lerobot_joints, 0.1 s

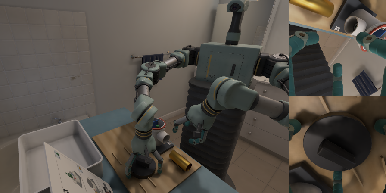R joints 83 10 -100 49 -115 92 -98, 635 -102 26, 0 0 -100, 34 -94 0, 120, tips 0 -68 147, 59 34 147, -59 34 147. L joints 75 24 -68 93 -115 99 -9, 498 -4 160, -12 -49 -86, 73 -63 25, 66, tips 0 41 147, 35 -21 147, -35 -20 147. Torso joints 403. Base. Camera 1000 179 525, -73 -56 -40, -62 78 3
{"right_j1.pos": 82.9, "right_j2.pos": 10.1, "right_j3.pos": -99.8, "right_j4.pos": 49.3, "right_j5.pos": -115.5, "right_j6.pos": 91.7, "right_j7.pos": -97.6, "right_grip.pos": 85, "right_thumb_x.pos": 0.0, "right_thumb_y.pos": -67.8, "right_thumb_z.pos": 146.5, "right_index_x.pos": 59.0, "right_index_y.pos": 34.1, "right_index_z.pos": 146.7, "right_middle_x.pos": -59.0, "right_middle_y.pos": 34.4, "right_middle_z.pos": 146.8, "left_j1.pos": 75.1, "left_j2.pos": 24.1, "left_j3.pos": -68.3, "left_j4.pos": 92.6, "left_j5.pos": -114.7, "left_j6.pos": 98.6, "left_j7.pos": -9.1, "left_grip.pos": 46, "left_thumb_x.pos": 0.0, "left_thumb_y.pos": 40.7, "left_thumb_z.pos": 146.5, "left_index_x.pos": 35.3, "left_index_y.pos": -20.5, "left_index_z.pos": 146.7, "left_middle_x.pos": -35.5, "left_middle_y.pos": -20.5, "left_middle_z.pos": 146.5, "t1.pos": 402.7, "forward.pos": 0.0, "left.pos": 0.0, "turn_left.pos": 0.0}

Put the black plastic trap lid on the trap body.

{"right_j1.pos": 83.0, "right_j2.pos": 10.4, "right_j3.pos": -99.8, "right_j4.pos": 49.8, "right_j5.pos": -115.5, "right_j6.pos": 91.7, "right_j7.pos": -97.4, "right_grip.pos": 84, "right_thumb_x.pos": 0.0, "right_thumb_y.pos": -68.3, "right_thumb_z.pos": 146.3, "right_index_x.pos": 59.1, "right_index_y.pos": 34.2, "right_index_z.pos": 146.6, "right_middle_x.pos": -58.7, "right_middle_y.pos": 34.3, "right_middle_z.pos": 146.9, "left_j1.pos": 75.1, "left_j2.pos": 24.1, "left_j3.pos": -68.3, "left_j4.pos": 92.6, "left_j5.pos": -114.7, "left_j6.pos": 98.6, "left_j7.pos": -9.0, "left_grip.pos": 46, "left_thumb_x.pos": 0.0, "left_thumb_y.pos": 40.8, "left_thumb_z.pos": 146.5, "left_index_x.pos": 34.5, "left_index_y.pos": -20.2, "left_index_z.pos": 146.7, "left_middle_x.pos": -34.7, "left_middle_y.pos": -20.2, "left_middle_z.pos": 146.4, "t1.pos": 402.6, "forward.pos": 0.0, "left.pos": 0.1, "turn_left.pos": 0.0}
